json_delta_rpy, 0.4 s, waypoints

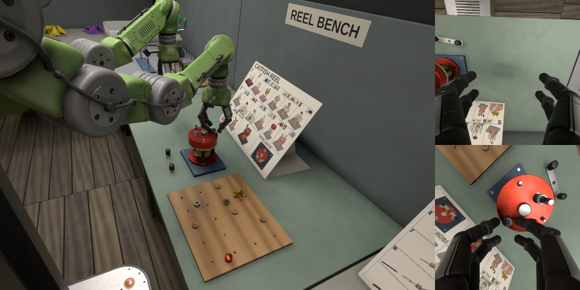R 532 161 129, 0 0 -100, -81 59 0, 24, tips 18 -20 146, 18 20 146, -18 20 147, -18 -20 146. L 446 401 203, 0 0 -100, -1 100 0, 108, tips 18 62 147, 18 -62 146, -18 -62 147, -18 62 147. Base. Camera 191 -527 588, 38 73 -57, 90 -42 6

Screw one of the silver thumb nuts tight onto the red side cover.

{"right": {"position": {"x": -0.3, "y": -0.1, "z": -0.2}, "rotation": {"roll": 0.0, "pitch": 0.0, "yaw": 0.5}, "grip": 0.12, "thumb": {"thumb_x": 0.0, "thumb_y": 4.4, "thumb_z": 0.1}, "index": {"index_x": 0.0, "index_y": -5.7, "index_z": 0.2}, "middle": {"middle_x": 0.0, "middle_y": -5.9, "middle_z": 0.0}, "ring": {"ring_x": 0.0, "ring_y": 4.9, "ring_z": 0.0}}, "left": {"position": {"x": -0.1, "y": 0.6, "z": -0.1}, "rotation": {"roll": 0.3, "pitch": -0.1, "yaw": -0.3}, "thumb": {"thumb_x": 0.6, "thumb_y": 0.2, "thumb_z": -0.4}, "index": {"index_x": 0.0, "index_y": 0.1, "index_z": 0.8}, "middle": {"middle_x": 0.0, "middle_y": 0.4, "middle_z": 0.3}, "ring": {"ring_x": 0.0, "ring_y": 0.7, "ring_z": -0.1}}, "base": {"forward": 0.0, "left": 0.1, "turn_left": 0.1}}
